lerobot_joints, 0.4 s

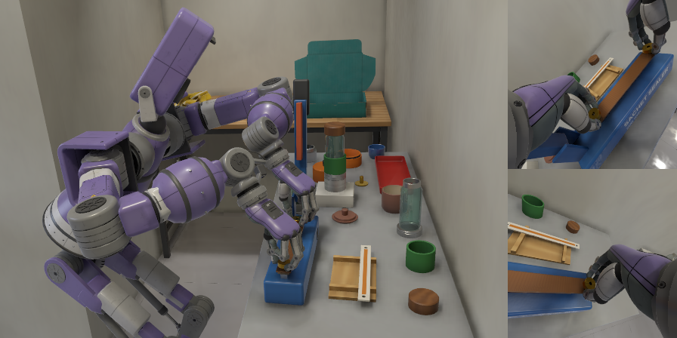R joints 127 63 -82 117 60 -88 72, 547 -266 99, 0 -1 -100, 94 -33 0, 22, tips 15 26 124, 24 65 125, 6 62 126, -10 40 66. L joints 140 18 -97 107 67 -74 79, 524 -65 97, 0 0 -100, -96 27 0, 22, tips 15 -28 125, 24 -65 126, 7 -65 126, -10 -40 66. Torso joints 292. Base. Camera 828 -1175 682, -32 87 -37, 95 32 -6
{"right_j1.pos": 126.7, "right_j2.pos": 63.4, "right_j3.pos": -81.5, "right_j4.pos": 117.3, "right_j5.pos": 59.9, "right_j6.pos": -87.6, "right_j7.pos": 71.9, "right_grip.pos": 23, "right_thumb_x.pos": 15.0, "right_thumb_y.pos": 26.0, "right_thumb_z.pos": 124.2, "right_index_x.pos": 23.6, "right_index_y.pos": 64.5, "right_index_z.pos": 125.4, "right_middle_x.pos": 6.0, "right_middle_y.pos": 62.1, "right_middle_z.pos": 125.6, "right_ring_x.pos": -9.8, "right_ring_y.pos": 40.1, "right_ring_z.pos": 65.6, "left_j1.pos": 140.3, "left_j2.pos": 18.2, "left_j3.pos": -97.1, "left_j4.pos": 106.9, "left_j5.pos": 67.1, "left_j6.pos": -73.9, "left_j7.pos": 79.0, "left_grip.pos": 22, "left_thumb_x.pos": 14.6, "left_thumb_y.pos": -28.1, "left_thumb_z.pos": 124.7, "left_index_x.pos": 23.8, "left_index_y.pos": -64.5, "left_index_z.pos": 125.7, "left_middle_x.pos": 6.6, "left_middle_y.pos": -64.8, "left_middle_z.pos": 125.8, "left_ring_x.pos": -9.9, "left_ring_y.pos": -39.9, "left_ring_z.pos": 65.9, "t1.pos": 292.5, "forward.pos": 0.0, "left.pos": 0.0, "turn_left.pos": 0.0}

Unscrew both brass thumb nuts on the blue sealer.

{"right_j1.pos": 124.2, "right_j2.pos": 70.6, "right_j3.pos": -79.2, "right_j4.pos": 109.0, "right_j5.pos": 84.1, "right_j6.pos": -64.0, "right_j7.pos": 15.1, "right_grip.pos": 4, "right_thumb_x.pos": 16.0, "right_thumb_y.pos": 42.0, "right_thumb_z.pos": 120.3, "right_index_x.pos": 22.7, "right_index_y.pos": 57.5, "right_index_z.pos": 123.4, "right_middle_x.pos": 6.0, "right_middle_y.pos": 55.3, "right_middle_z.pos": 122.1, "right_ring_x.pos": -9.8, "right_ring_y.pos": 40.2, "right_ring_z.pos": 61.0, "left_j1.pos": 141.6, "left_j2.pos": 3.3, "left_j3.pos": -98.5, "left_j4.pos": 94.0, "left_j5.pos": 73.7, "left_j6.pos": -99.2, "left_j7.pos": 116.8, "left_grip.pos": 5, "left_thumb_x.pos": 16.6, "left_thumb_y.pos": -45.1, "left_thumb_z.pos": 119.7, "left_index_x.pos": 22.8, "left_index_y.pos": -57.5, "left_index_z.pos": 123.7, "left_middle_x.pos": 5.6, "left_middle_y.pos": -57.8, "left_middle_z.pos": 122.8, "left_ring_x.pos": -9.9, "left_ring_y.pos": -39.9, "left_ring_z.pos": 60.6, "t1.pos": 292.7, "forward.pos": 0.0, "left.pos": -0.1, "turn_left.pos": 0.0}
